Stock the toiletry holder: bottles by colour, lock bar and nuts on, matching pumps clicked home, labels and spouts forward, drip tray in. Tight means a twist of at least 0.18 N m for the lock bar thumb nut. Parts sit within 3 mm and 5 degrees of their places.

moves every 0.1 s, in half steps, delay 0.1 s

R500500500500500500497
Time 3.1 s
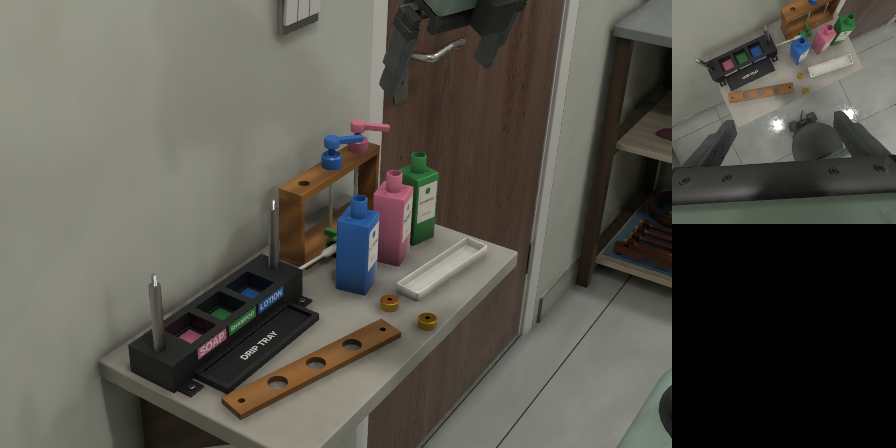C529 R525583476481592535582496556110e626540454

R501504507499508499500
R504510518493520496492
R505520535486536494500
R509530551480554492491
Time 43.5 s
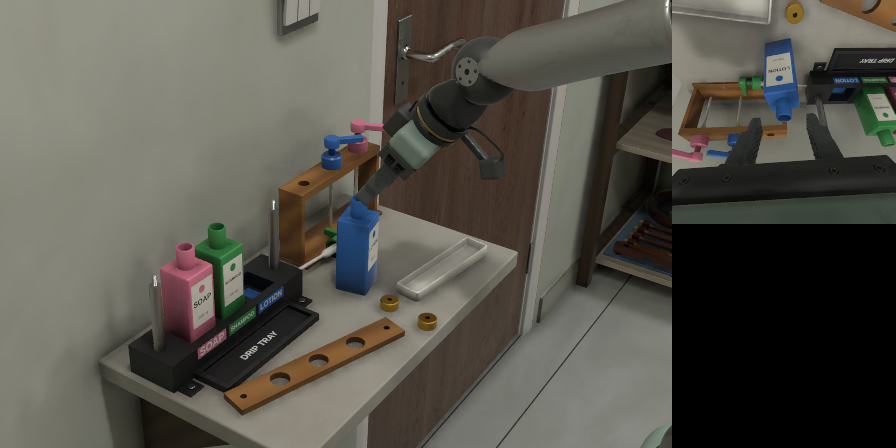C529 R513643528449581528452500412050e608563457

R477536512
R480532509
R486522506500500500466
hold
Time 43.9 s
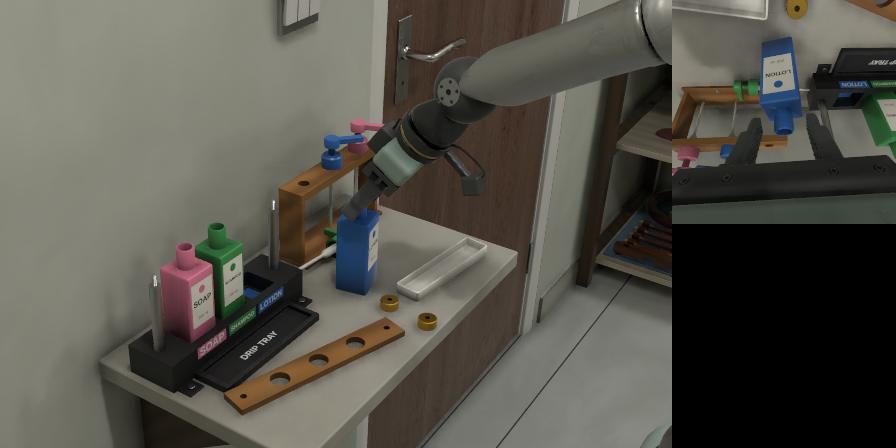C529 R509650530449581528452500412049e603564463

hold
hold
R500482500
R501464499500500500493
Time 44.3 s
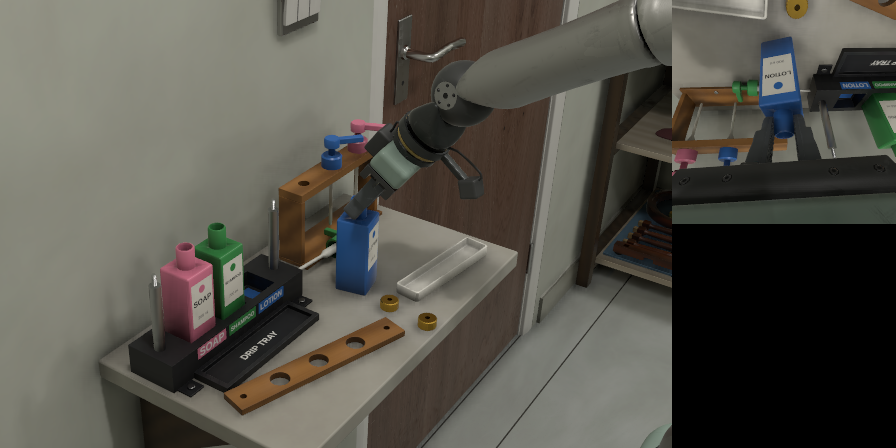C529 R509651531449581528452500412022e603564464

R511460489500502500500
R517466480500504500500
R507476470500506500500
R487484465500506500500
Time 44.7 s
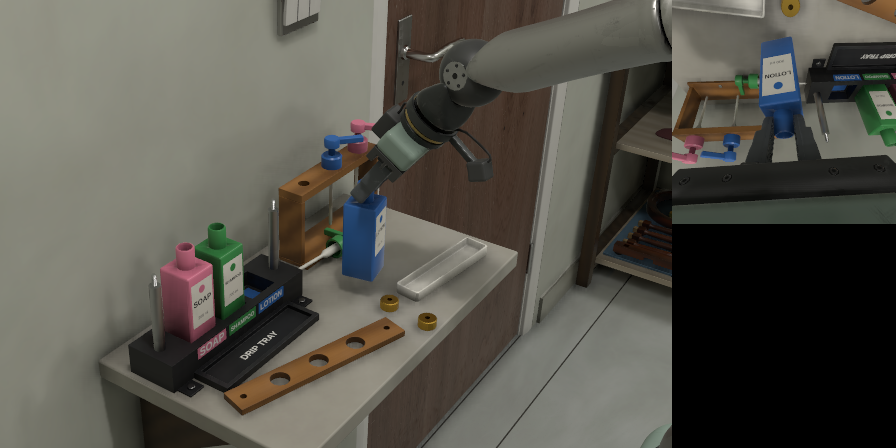C529 R511643527450582529450500414021e606563459

R456486459500508500500
R427482457501512501500
R410480457501512501500
R408478460500512500500
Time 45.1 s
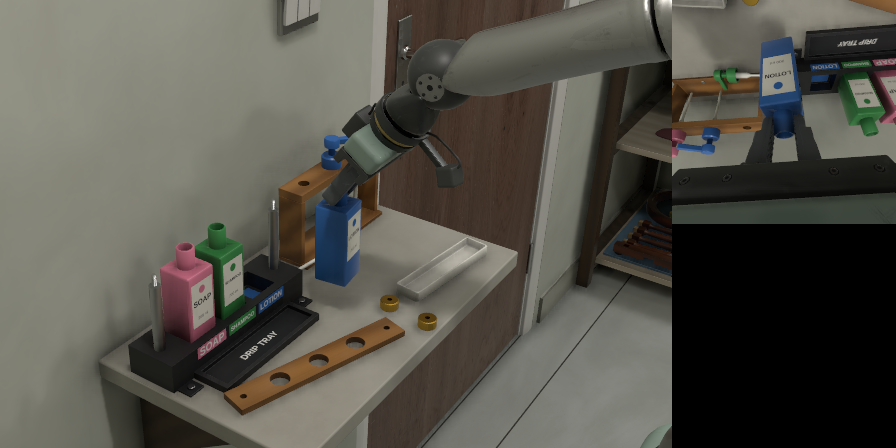C529 R499639519452581533444500417021e605563459

R408480468499512501500
R411484480499510501500
R426492498499508501500
R444500512501508501500
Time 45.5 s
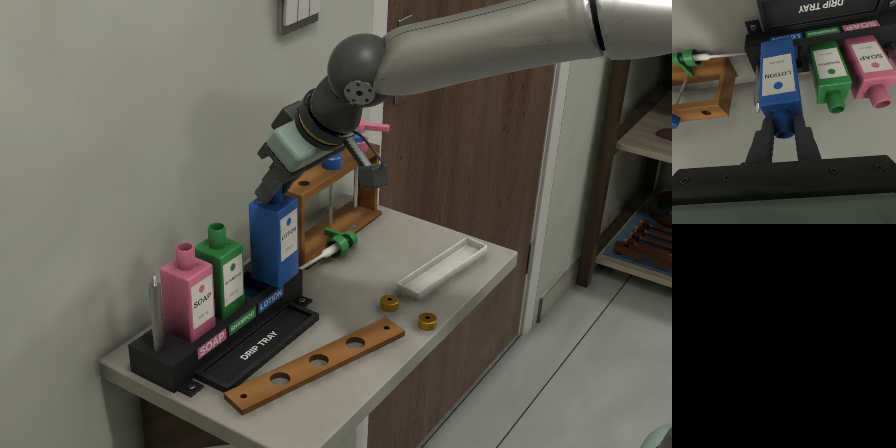C529 R479635513455582536437500422021e592566467

R468510513501504501500
R487518504
R499512501
R500504500
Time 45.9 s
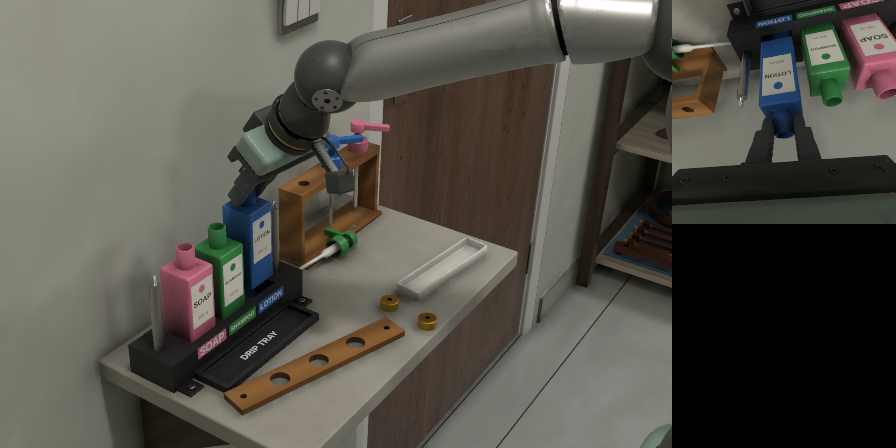C529 R473638515456581538435500424021e584569471

hold
hold
R501502499
R501506501
R501508501500502500500
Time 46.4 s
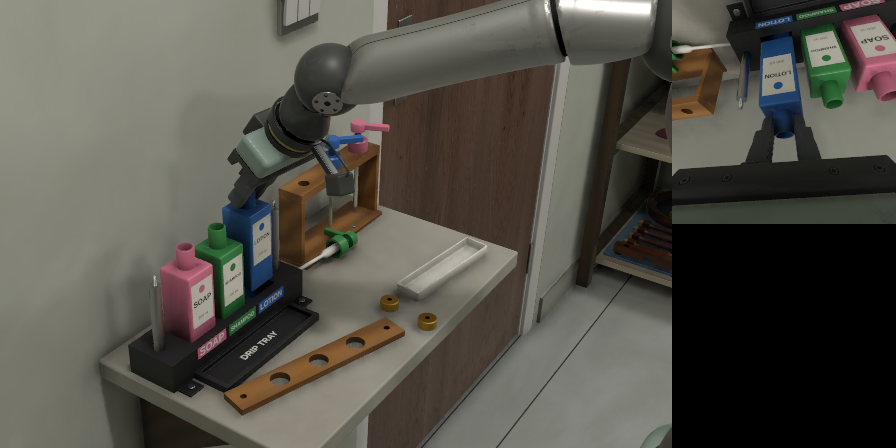C529 R473639515456581537435500424021e584569471

R501510501
R501510499
R500510500
R500510500
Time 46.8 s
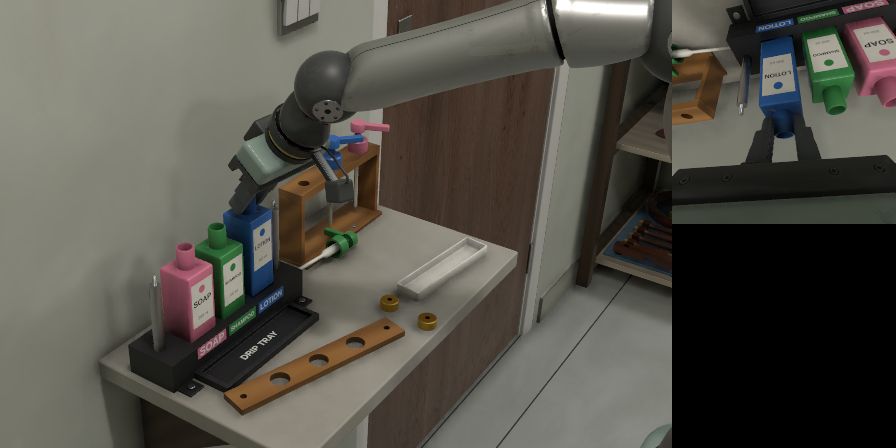C529 R473641515456581538435500424021e584569471

R500512500
R500510500
R500510500
R501510499
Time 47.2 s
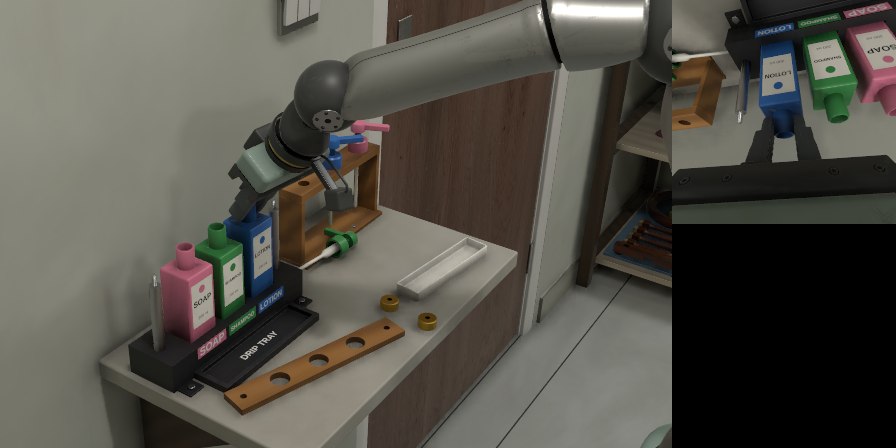C529 R473643515456582538435500424021e583569472

R501510499
R500508500
R500506500
hold
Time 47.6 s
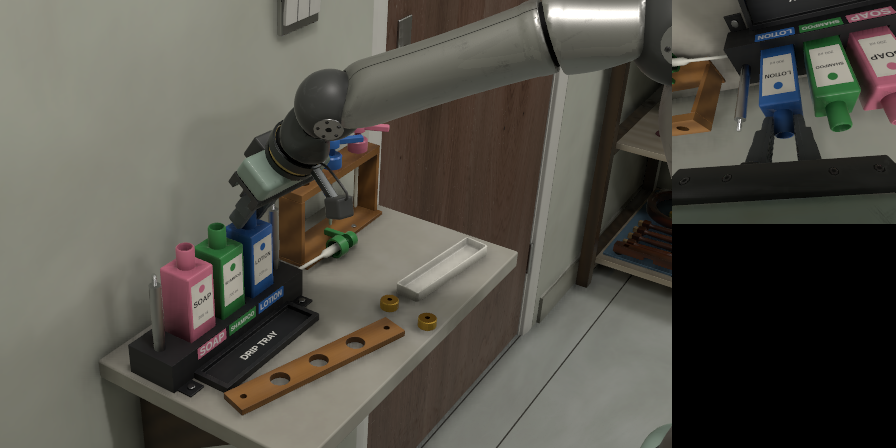C529 R473646515456581538435500424021e582569472

hold
R500502500500500500521
hold
R500500500
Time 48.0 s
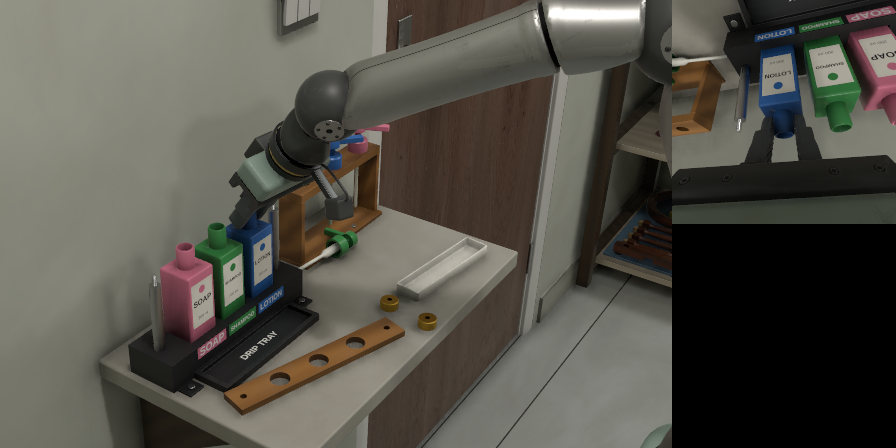C529 R473646515456581538434500424036e582569472

R500498500
hold
hold
hold
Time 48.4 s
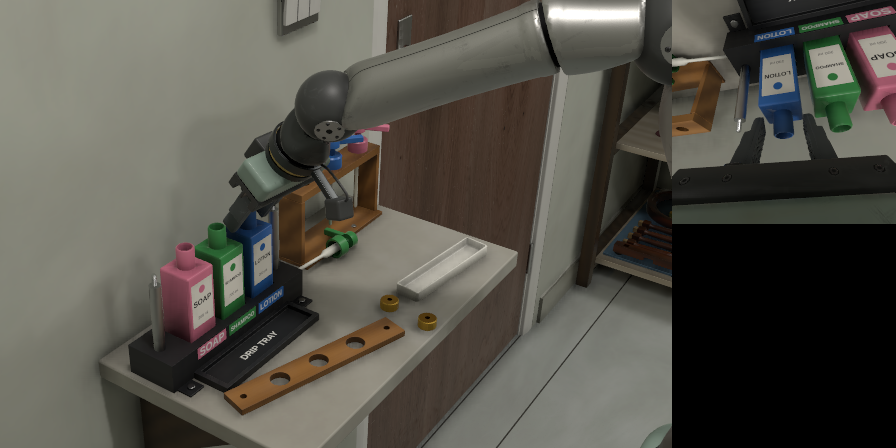C529 R473646515456581538435500424042e582569472

R507488496
R515476487500498500500
R521476479500490500500
R525486474500480500505
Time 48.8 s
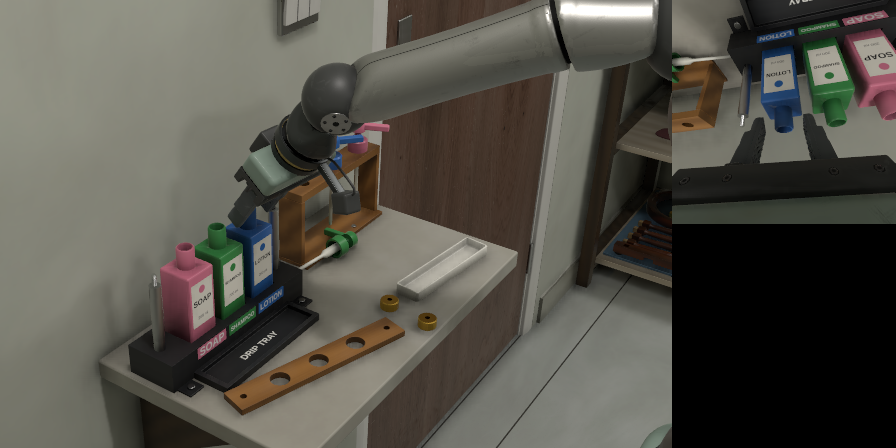C529 R476643513455581537436500423042e585568470

R529508467500462500500
R529528461500446500504
R529542461499440499500
R529544461499440499504
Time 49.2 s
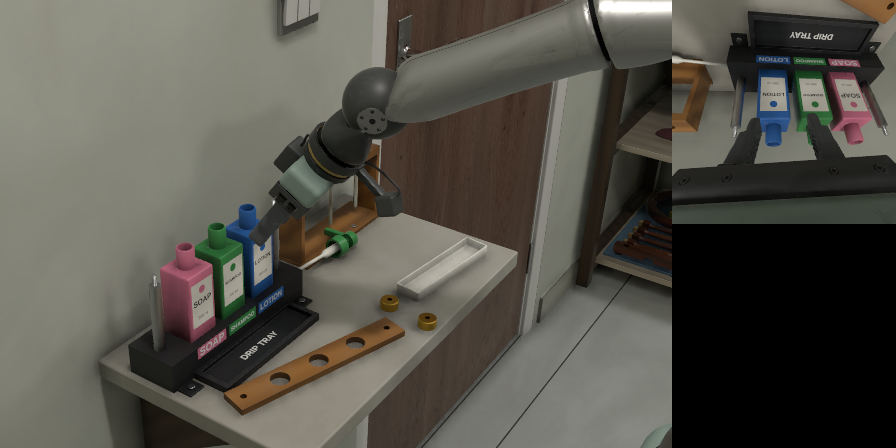C529 R482646506446581521463500407052e593566468

R531544460500440500500e522500532
R532546459500436500504e520504545
R536546460500434500500e516510555
R536548457500434500503e513516566
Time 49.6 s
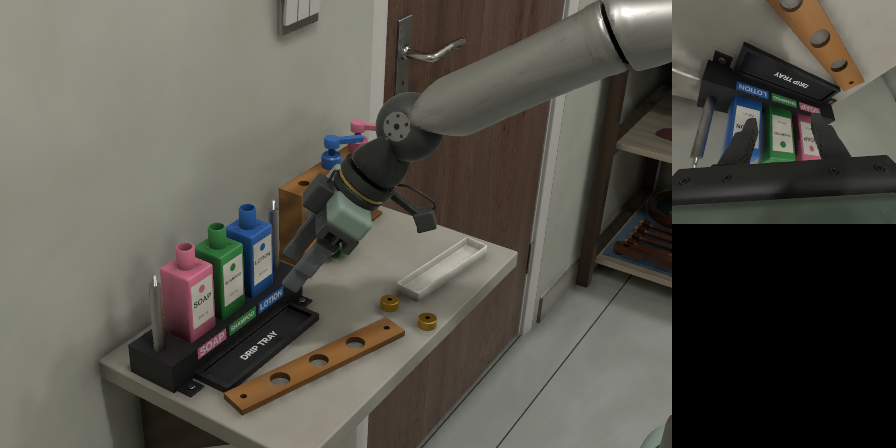C529 R489656497442582495508500400060e598566474

R538546459500436500500
R535544461500438500500
R528534469500450500500
R520524480500466500500
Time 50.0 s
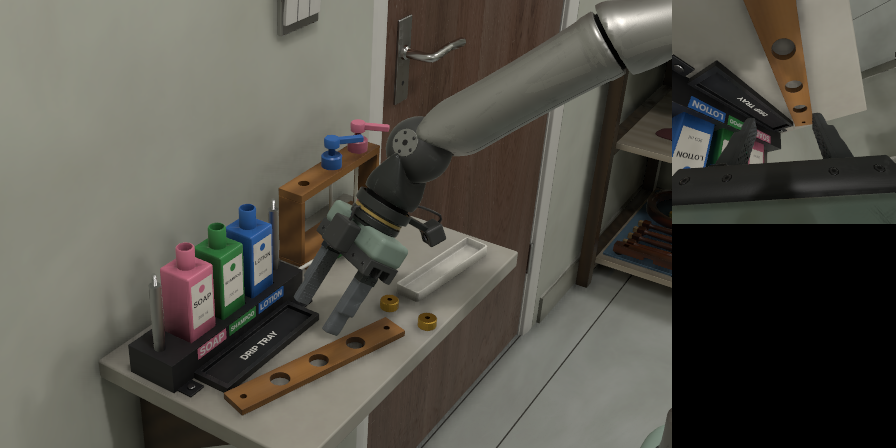C529 R496666488451581470553500415063e601570489

R511512489500482500500
hold
hold
R499512499501500499500
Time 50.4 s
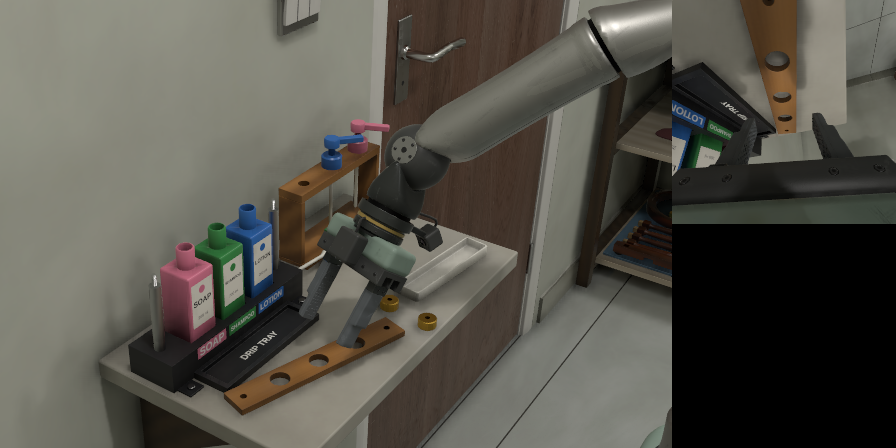C529 R499668486454581464562500422063e601572495

R496526496
R491536492
R491542492
R493536493500498500500
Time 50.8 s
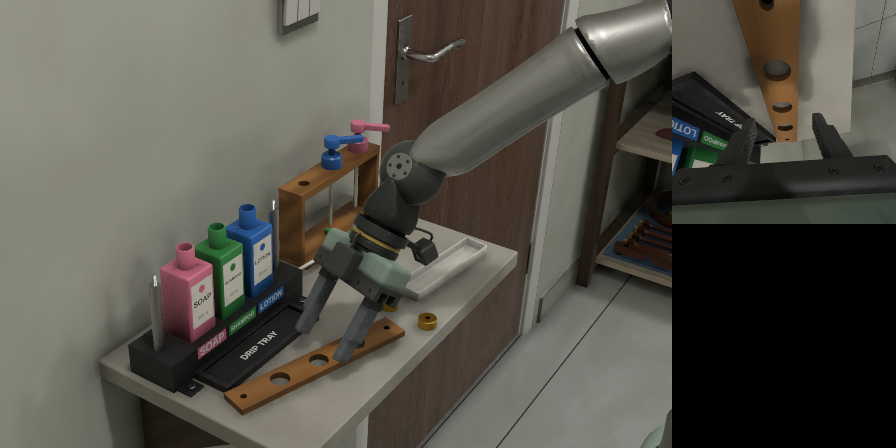C529 R497674485455582464562500422063e598574497

R496526496500498500466
hold
hold
hold
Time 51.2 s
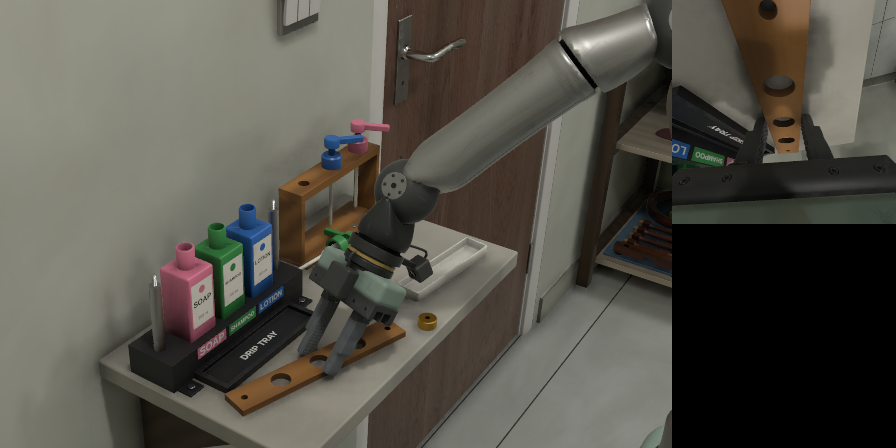C529 R496679484455582464563500422037e595577501

R499484501
R499466501
R496444501
R489430506500496500500
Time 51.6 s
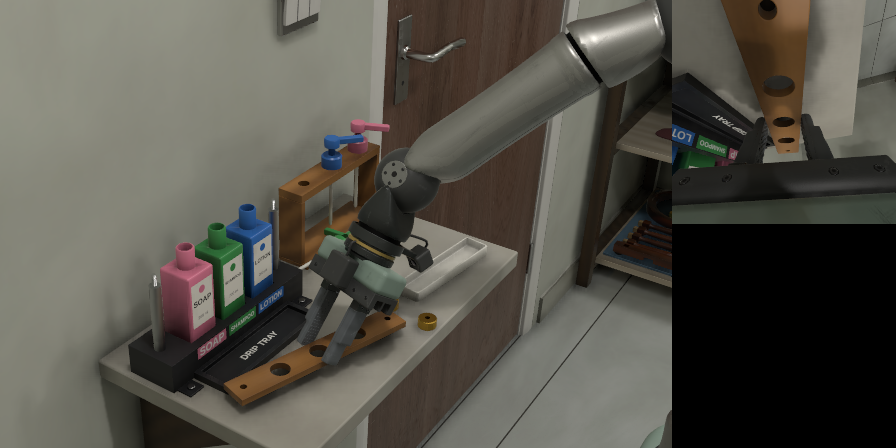C529 R496675484455582464563500422037e596575499

R476422513500490500500
R463420520500486500500
R455418523500486500500
R452420526499486501500
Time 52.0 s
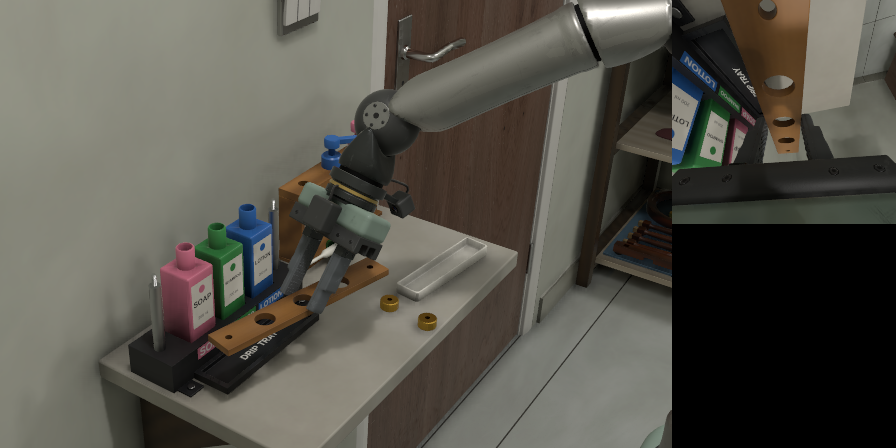C529 R490656488458582461569500427037e597573495

R448426527499484501500
R441432532500484500500
R432446535500484500500
R431460539500484500500
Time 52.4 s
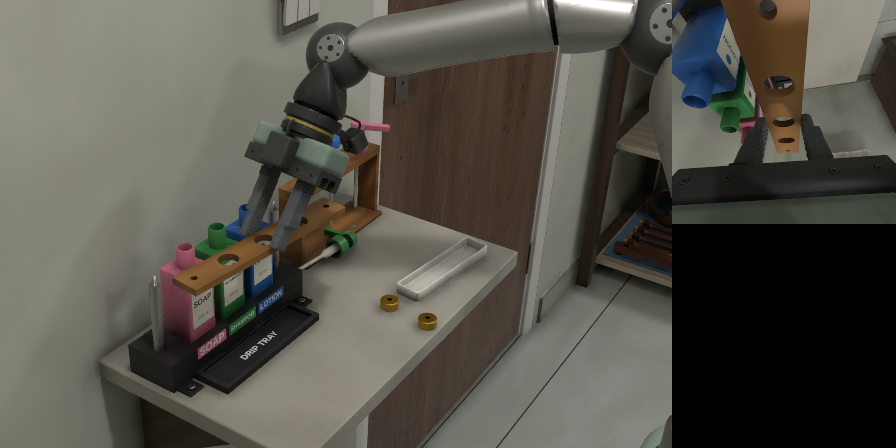C529 R478640494463582456577500436037e589578500

R438476535500488500500
R451490525499492501500
R472506514499494501500
R490516507
